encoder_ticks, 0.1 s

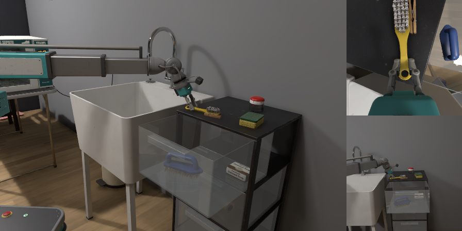R joints 80 172 148 -8 -61 47, 187 -883 901, -4 -49 -87, -83 50 -25, 16. Torso joints 570. Camera -892 -804 1231, 94 1 -33, 2 -100 3
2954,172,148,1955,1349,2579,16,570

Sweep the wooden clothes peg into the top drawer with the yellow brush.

2977,161,136,1971,1353,2546,0,570
